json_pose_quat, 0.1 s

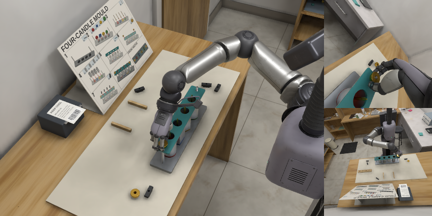R 440 60 121, 1 -2 -100, 1 100 -2, 22, tips 13 23 104, 20 58 105, 5 57 105, -8 34 53. Base. Camera 123 739 1063, 30 -63 -72, -90 -43 0
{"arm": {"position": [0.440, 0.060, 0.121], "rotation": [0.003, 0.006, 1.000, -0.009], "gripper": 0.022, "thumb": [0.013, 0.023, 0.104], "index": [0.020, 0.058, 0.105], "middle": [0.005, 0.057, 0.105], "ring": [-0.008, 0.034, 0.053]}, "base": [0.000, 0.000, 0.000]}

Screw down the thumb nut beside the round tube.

{"arm": {"position": [0.439, 0.062, 0.122], "rotation": [0.000, 0.257, 0.967, 0.000], "gripper": 0.007, "thumb": [0.015, 0.045, 0.097], "index": [0.018, 0.047, 0.102], "middle": [0.004, 0.045, 0.100], "ring": [-0.008, 0.034, 0.051]}}
